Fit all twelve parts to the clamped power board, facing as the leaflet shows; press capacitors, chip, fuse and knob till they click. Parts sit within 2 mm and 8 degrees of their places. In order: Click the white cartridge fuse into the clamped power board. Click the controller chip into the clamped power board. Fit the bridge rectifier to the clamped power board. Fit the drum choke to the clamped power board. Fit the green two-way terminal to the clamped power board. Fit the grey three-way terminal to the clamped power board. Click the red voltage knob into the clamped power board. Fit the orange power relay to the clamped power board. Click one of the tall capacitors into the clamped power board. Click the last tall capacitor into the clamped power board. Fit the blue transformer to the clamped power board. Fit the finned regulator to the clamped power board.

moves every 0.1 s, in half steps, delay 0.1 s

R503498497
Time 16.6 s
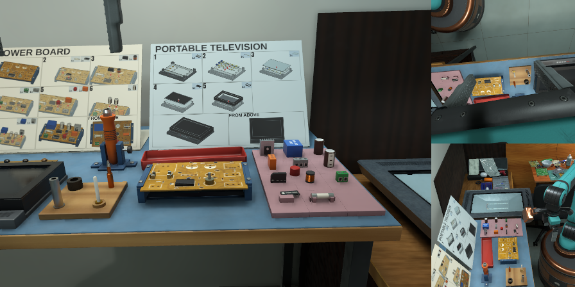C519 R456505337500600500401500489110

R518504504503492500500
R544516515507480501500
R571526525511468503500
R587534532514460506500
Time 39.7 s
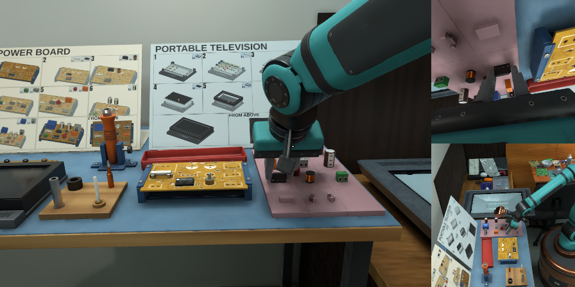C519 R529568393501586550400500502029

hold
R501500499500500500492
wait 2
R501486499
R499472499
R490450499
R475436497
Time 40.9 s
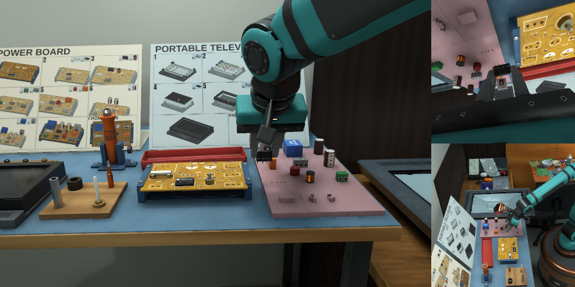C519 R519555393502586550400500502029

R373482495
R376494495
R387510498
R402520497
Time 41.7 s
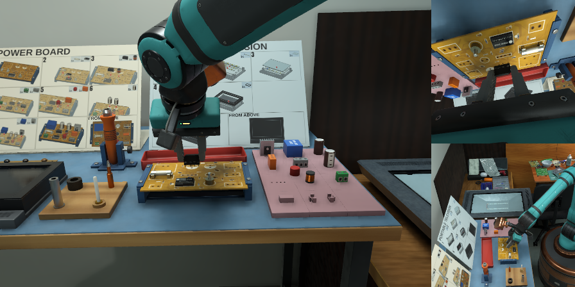C519 R486558393502586550400500502029

R500512497
R501504499
hold
hold
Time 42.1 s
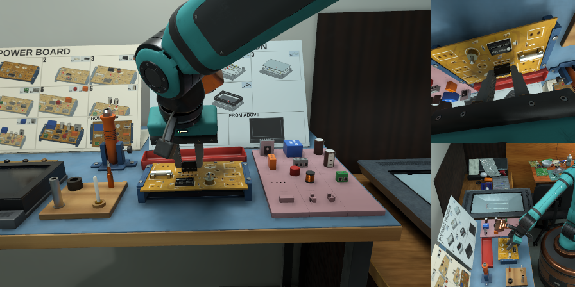C519 R485560392501586550400500502029

hold
R501498499501500501500
R501500499
R501502499
R501504499
R501506499
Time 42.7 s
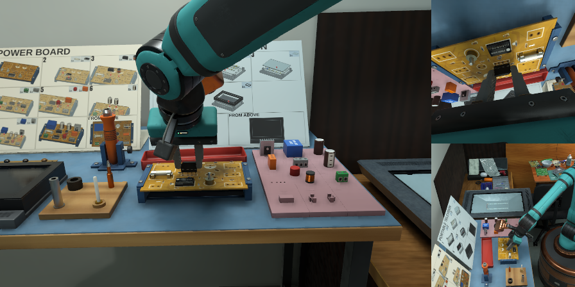C519 R485561393501586551400500502029

R501506499
R501506499
R503504497
R503502497
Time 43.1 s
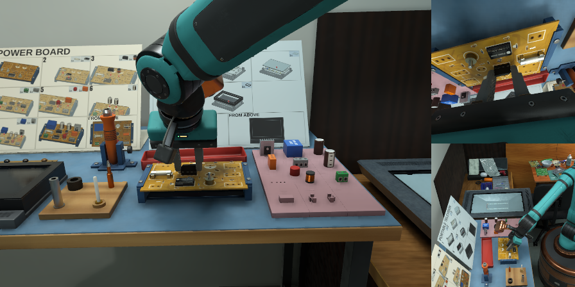C519 R485562393501586551400500502029

hold
R501500499
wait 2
R501500499499500501510
R501500499499500501508
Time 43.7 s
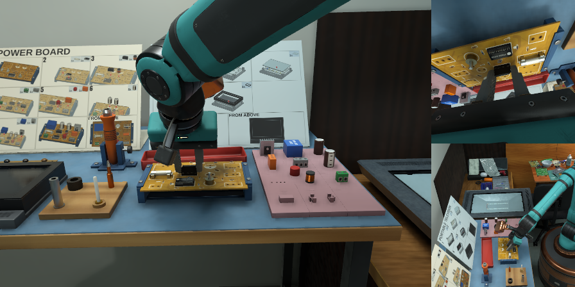C519 R485562392501586551400500502029

hold
hold
R501488499
R501472499
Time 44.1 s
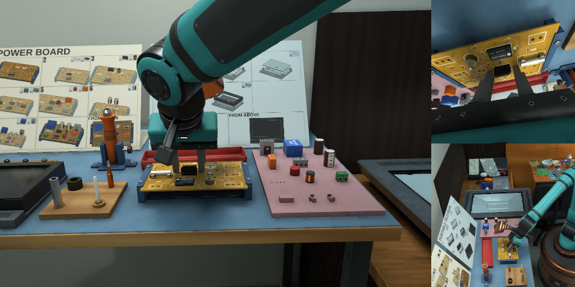C519 R485563392501586550400499502037

R514460500
R537454500500504500500
R568458499500508500500
R596466499500512500500
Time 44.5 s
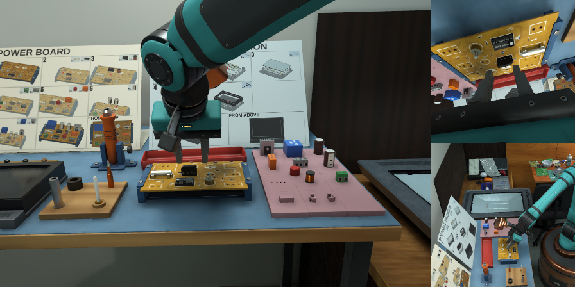C519 R488557393501587550400499503037

R619476499500516500492
R630484499500516500500
R634492497501518499500
R636498499500518497500
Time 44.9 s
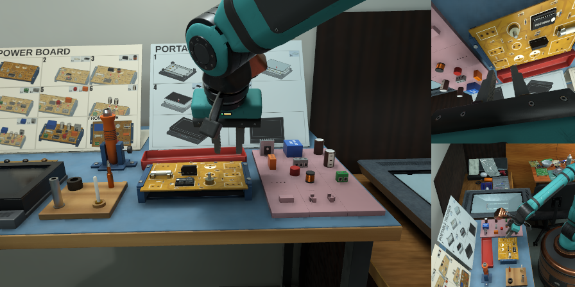C519 R507554393505587550401499511029

R633504499500518497500
R630512499499516499500
R623518498500516500500
R609524498500514500500
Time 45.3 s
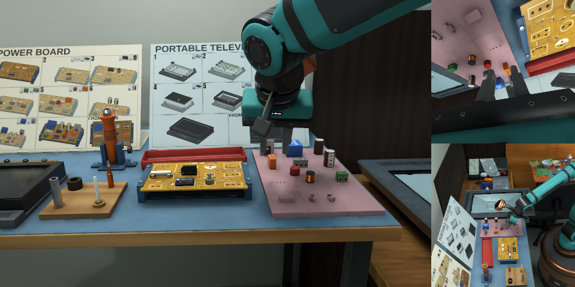C519 R529555393510587549402499521029

R589528498501512499500
R564534498500508497500
R541532498500506497500
hold
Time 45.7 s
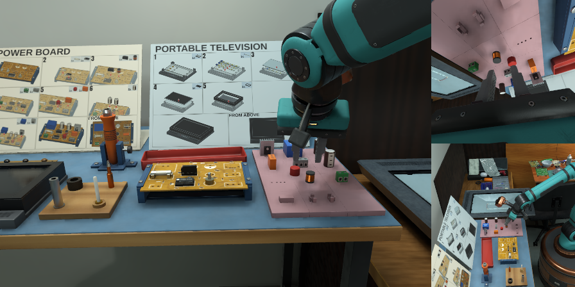C519 R543560392513587548404499527029

hold
R501500499
hold
hold
R501498499
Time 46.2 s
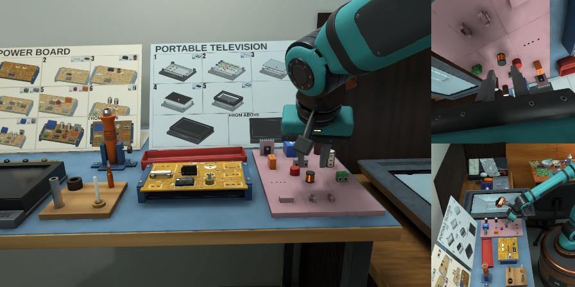C519 R544562392514587548404500528029

R501500499
R501514499
R500528500
R499532499
R499528499
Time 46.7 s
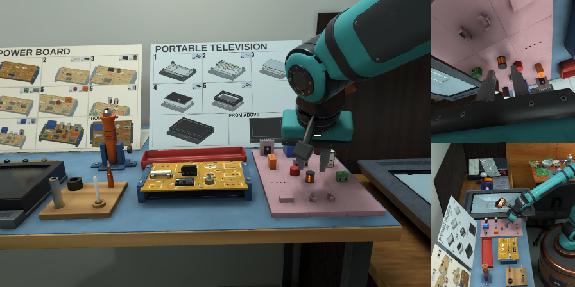C519 R544565392514587548404500528029

R500518497
hold
R501502499
hold
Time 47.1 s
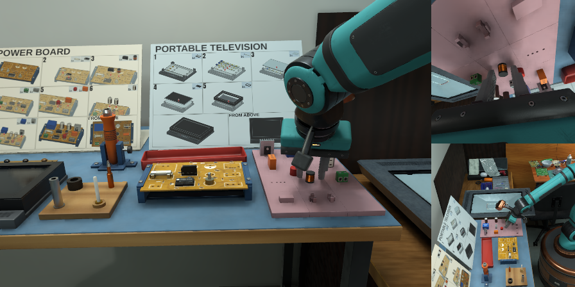C519 R544568392514587548404500528029

R501500499500500500481
hold
hold
hold
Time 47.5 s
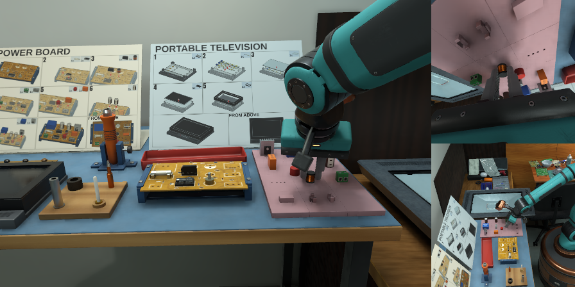C519 R544568392514587548404500528016

hold
R499500499500500500493
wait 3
R501486499
R501474499
R501456499
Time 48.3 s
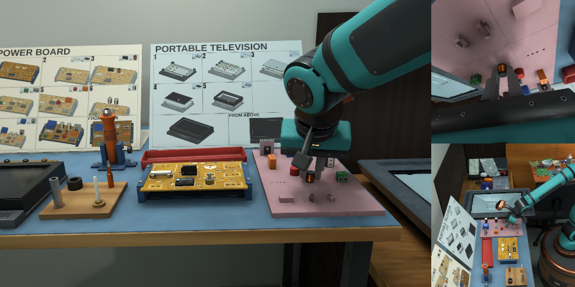C519 R544568392514587548404500528016

R500450497
R500460497
hold
hold
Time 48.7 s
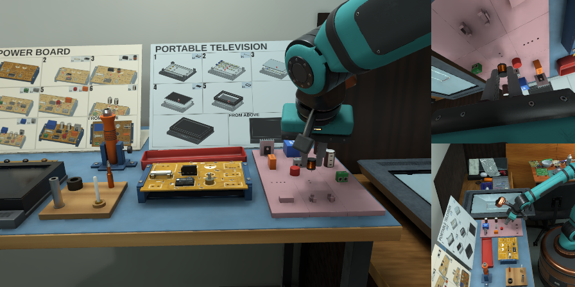C519 R544561392514587548404500528016

hold
hold
R482486499500482500500
R459476499500462500500
R433472496500440500500
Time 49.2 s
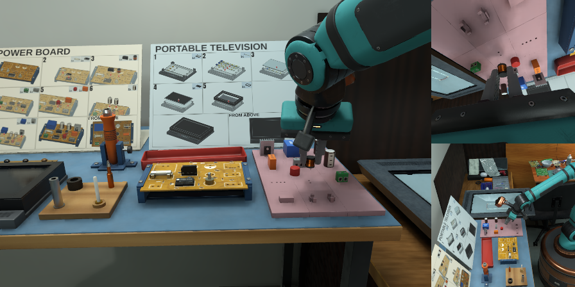C519 R543560392512587548403500523016

R418476495501426501500
R408482497501418501500
R402486497500414503500
R400490497500410503500
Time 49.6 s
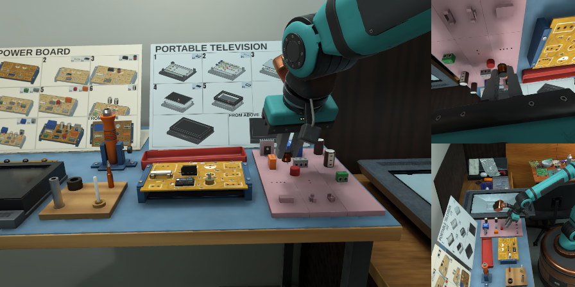C519 R530556392492587549402501482016

R400494497500410503500
R401498495500408503500
R401498495501410504500
R401502495500410503500
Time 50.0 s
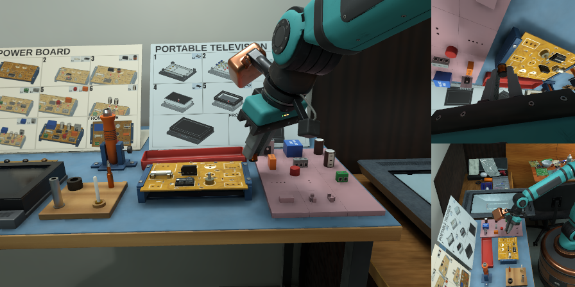C519 R513556392470587538423501436016

R405506497500416503500
R417512496500426503500
R433518496499440504500
R458518495499460504500
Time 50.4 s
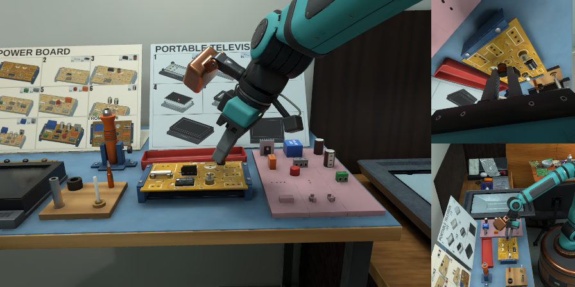C519 R498558392455587521460501408016

R479516496
hold
R499502499500498500500
R501500499
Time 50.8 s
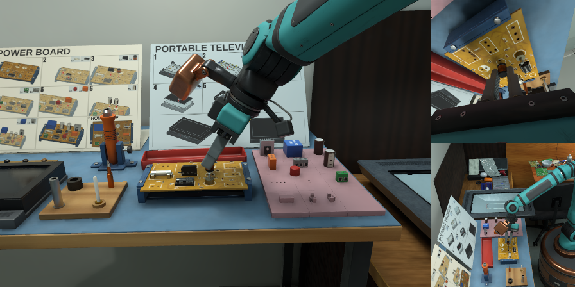C519 R494560391452586514472500404016

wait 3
R500500500
hold
R500504500499502499500
R501504499
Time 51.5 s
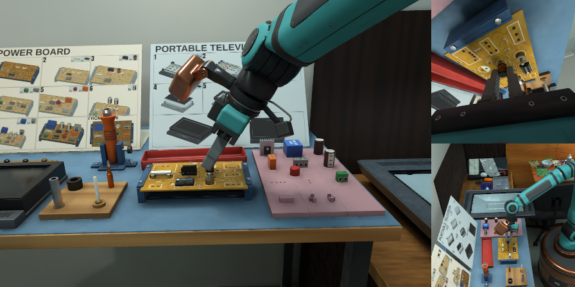C519 R494561391452587514472500404016

R501506499
R501506499500500500500
R501506499
R501506499
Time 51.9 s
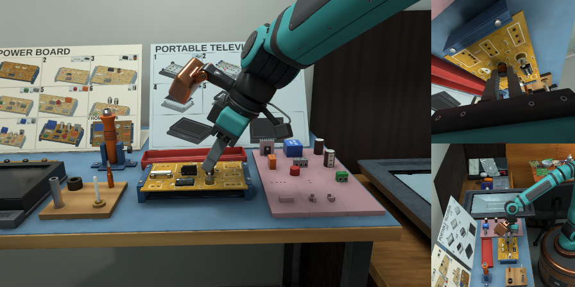C519 R494562391453587514471500404016

hold
hold
R500500497500500500510
R500500497500500500508
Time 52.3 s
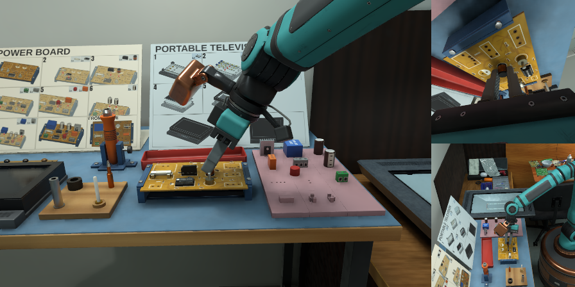C519 R494563392452587514471500404016

hold
R501498499
R501494499
R501480499
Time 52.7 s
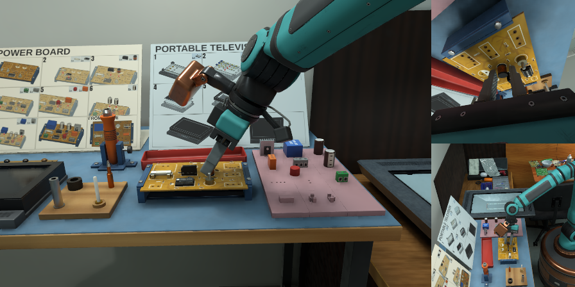C519 R494563391452587514471500404024

R504466499500502500500
R528458500500516500500
R557462500500532500500
R591470499500550500500
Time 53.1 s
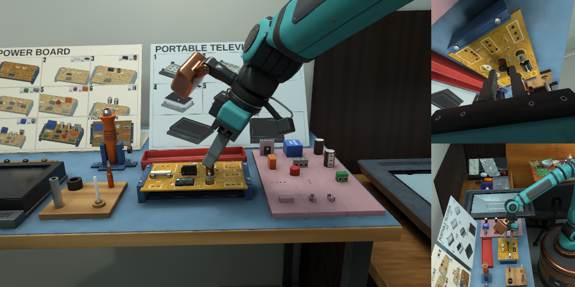C519 R496558392453587516467499406024

R616480499500564500508
R632488500501574499500
R641494502501580499500
R644498502501582499500
